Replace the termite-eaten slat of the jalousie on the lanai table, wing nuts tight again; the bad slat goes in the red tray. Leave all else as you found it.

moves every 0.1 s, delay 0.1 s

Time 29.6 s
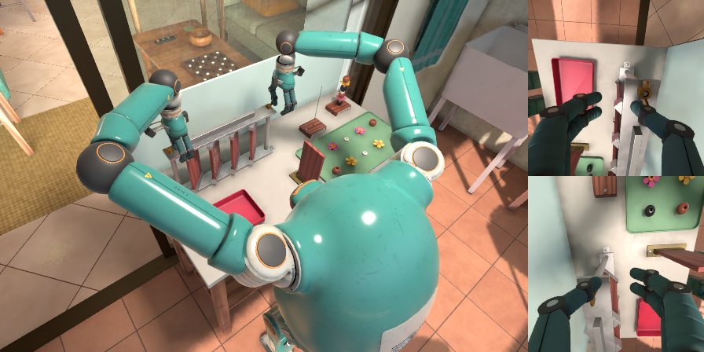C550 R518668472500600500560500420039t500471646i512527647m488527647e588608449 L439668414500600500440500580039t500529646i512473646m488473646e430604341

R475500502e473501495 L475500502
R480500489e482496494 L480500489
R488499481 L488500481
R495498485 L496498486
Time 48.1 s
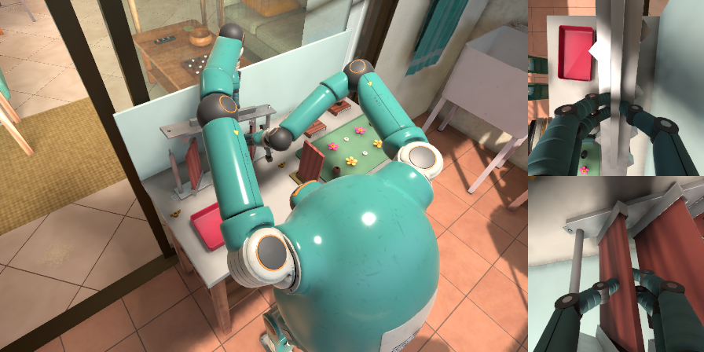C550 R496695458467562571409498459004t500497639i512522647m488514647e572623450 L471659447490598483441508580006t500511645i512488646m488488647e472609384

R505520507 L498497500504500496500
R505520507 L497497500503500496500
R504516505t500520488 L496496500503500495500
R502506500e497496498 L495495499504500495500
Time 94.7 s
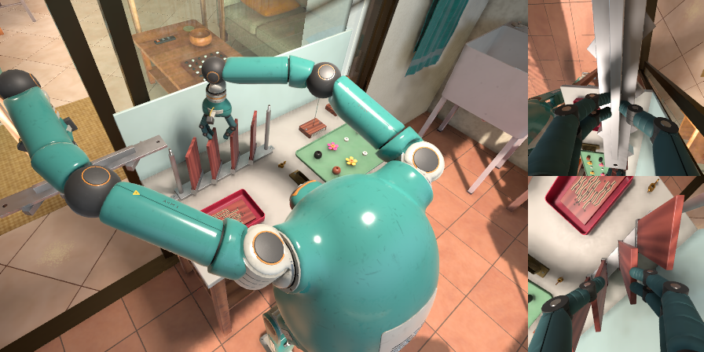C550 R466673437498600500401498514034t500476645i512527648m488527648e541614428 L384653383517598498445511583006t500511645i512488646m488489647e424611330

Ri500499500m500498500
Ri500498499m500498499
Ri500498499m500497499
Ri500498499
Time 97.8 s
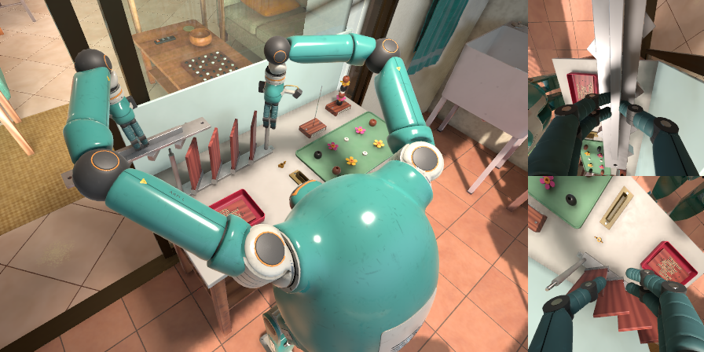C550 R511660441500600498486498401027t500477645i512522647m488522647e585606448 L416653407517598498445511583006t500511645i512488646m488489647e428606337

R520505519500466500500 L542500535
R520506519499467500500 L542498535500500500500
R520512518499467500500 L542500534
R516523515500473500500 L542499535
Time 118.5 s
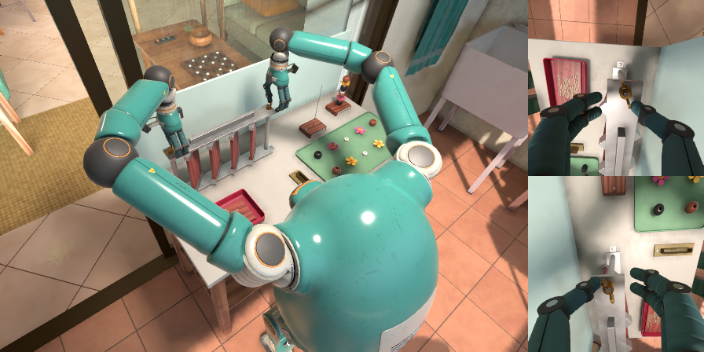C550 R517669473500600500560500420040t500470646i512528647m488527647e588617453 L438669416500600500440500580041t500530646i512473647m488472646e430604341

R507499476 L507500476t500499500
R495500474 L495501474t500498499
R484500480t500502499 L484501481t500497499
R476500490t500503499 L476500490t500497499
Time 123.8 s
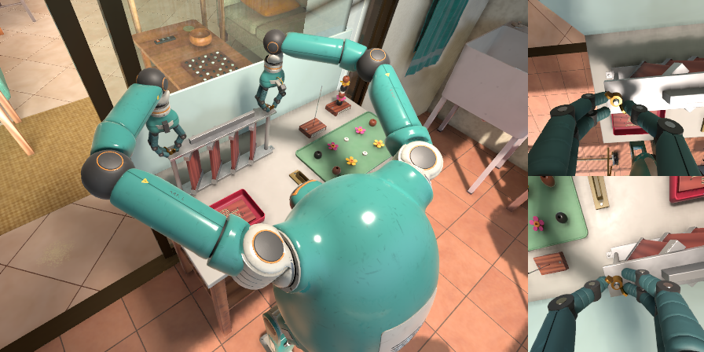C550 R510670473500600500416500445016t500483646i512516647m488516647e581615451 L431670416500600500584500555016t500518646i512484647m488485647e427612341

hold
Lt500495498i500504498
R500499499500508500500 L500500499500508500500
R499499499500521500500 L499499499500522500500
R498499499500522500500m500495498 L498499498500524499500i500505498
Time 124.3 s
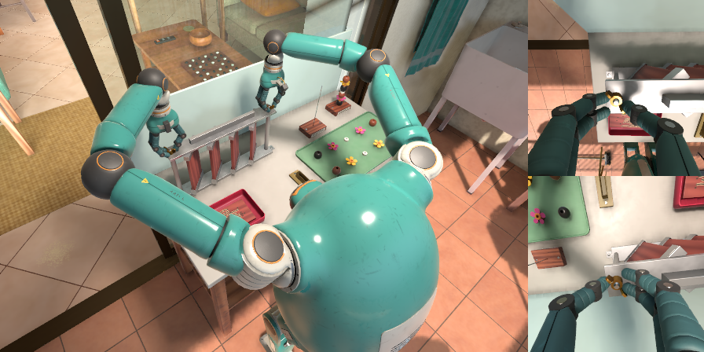C550 R510670473500600500414500448016t500483645i512516647m488516647e581615451 L431670416500600500586500552016t500517646i512483647m488485647e427612341

R498499499500512500500e499495498 L498500498500513499500
R499499499 L499500499500504500500i500507498
Rt500506499
Rm500494498 Lt500493498i500507498
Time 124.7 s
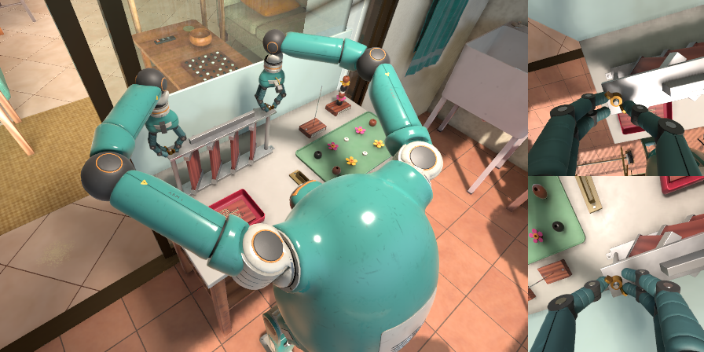C550 R509670473500600500406500466017t500482646i512516647m488517647e580614450 L430670416500600500595500532017t500518646i512483647m488485647e426613341

R500499499500495500500t500497499i500509500m500503498 L500500499500495500500t500503498i500498498m500491500
R500499499500484500500t500492499i500512500m500508498 L500500499500484500500t500508498i500493498m500488500e502495499
R501499500500481500500t500490498m500510498 L500499499500482500500t500509499i500491499
R501498500t500491499m500509500 L501497500500490500500t500508500i500491501
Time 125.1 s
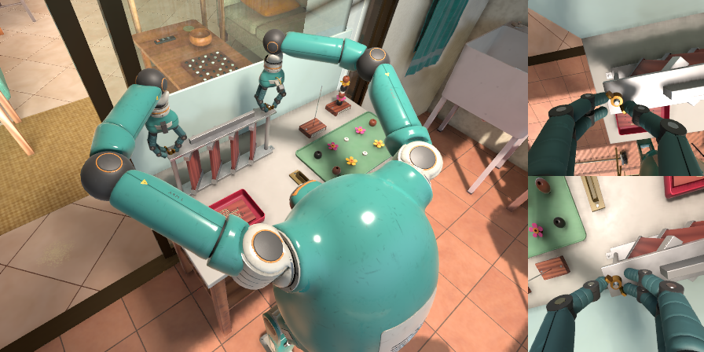C550 R509669473500600500410500456024t500479645i512522647m488519646e580614450 L430671415500600500590500543024t500521644i512481645m488479647e426612340

R501495500500498500500t500494500i500504500m500507501 L501494501t500507501i500492501m500494500
R500486500t500488501i500511500m500513502 L500486501t500513501i500487501m500488500
R503475497m500511501 L503475496t500511501
R508464490 L509464489
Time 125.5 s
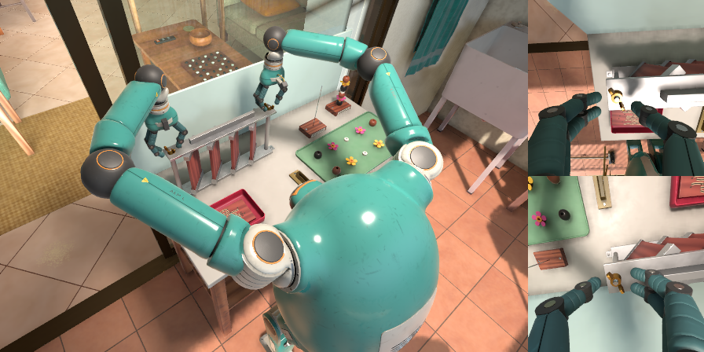C550 R510665473500600500415500448049t500466645i512532647m488532647e581612450 L431666415500600500586500551050t500534645i512468646m488467647e427610340

R516461479 L517462480i500496500
R525469469e529480497 L525469469
R531477464e534481497 L530477463500500500500
R531479462 L531480462
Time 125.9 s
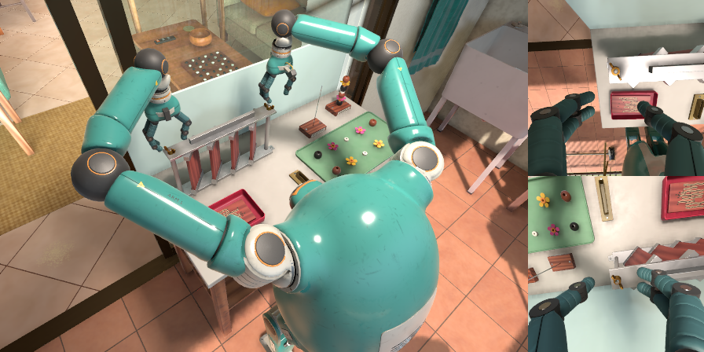C550 R517650462500600501415500448059t500461645i512537647m488538647e592603447 L438651404500600500586500551060t500539645i512462647m488462647e427603329

R526483468 L527483468
R518487478 L518488477
R510493488 L510494488e502495490
R504497495 L504498496
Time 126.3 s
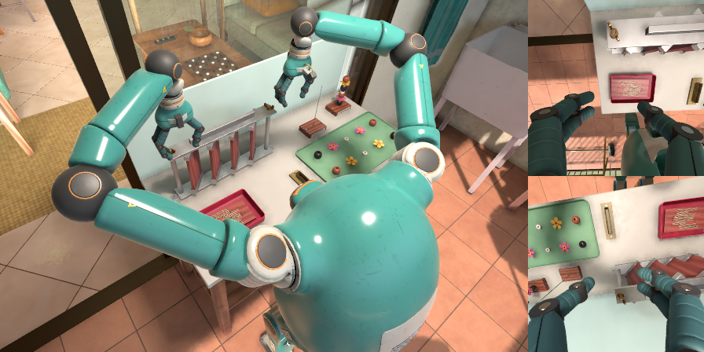C550 R527644450500600501415500448059t500461645i512537647m488538647e600600446 L447645392500600501586500551060t500539645i512462647m488462647e426601322

hold
hold
hold
hold
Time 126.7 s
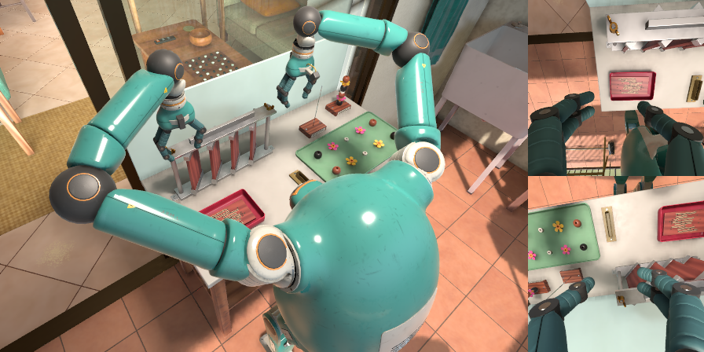C550 R528643449500600500415500448059t500461645i512537647m488538647e601600446 L448645391500600500586500551060t500539645i512462647m488462647e427600321

hold
R499500500 L499499500
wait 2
L500500500
hold
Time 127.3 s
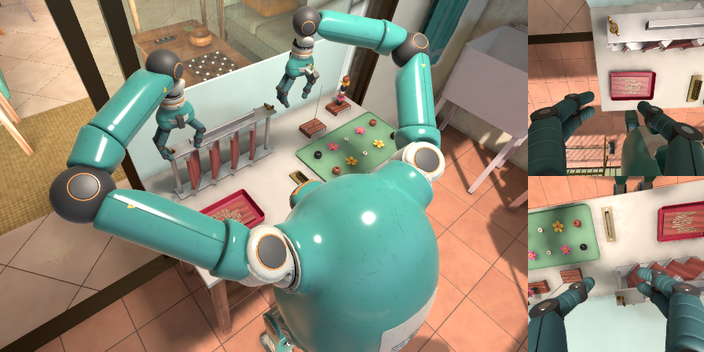C550 R527643449500600500415500448059t500461645i512537647m488538647e600600446 L448644391500600500586500551060t500539645i512462647m488462647e427600321

hold
hold
hold
hold
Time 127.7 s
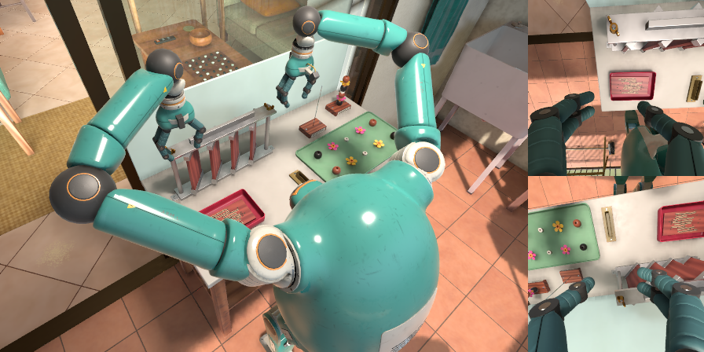C550 R527643449500600500415500448059t500461645i512537647m488538647e600600446 L448644391500600500586500551060t500539645i512462647m488462647e427600321

hold
hold
hold
hold
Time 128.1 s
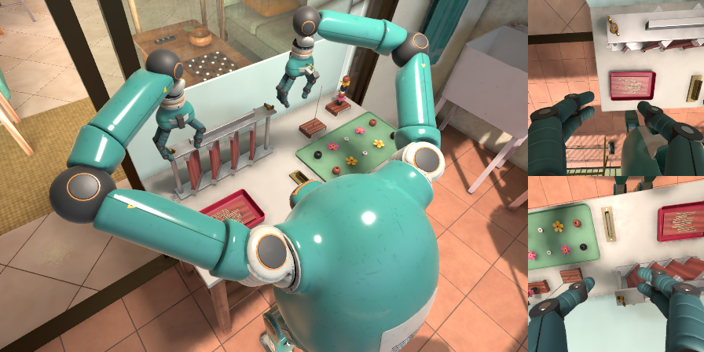C550 R527643449500600500415500448059t500461645i512537647m488538647e600600446 L448644391500600500586500551060t500539645i512462647m488462647e427600321

done
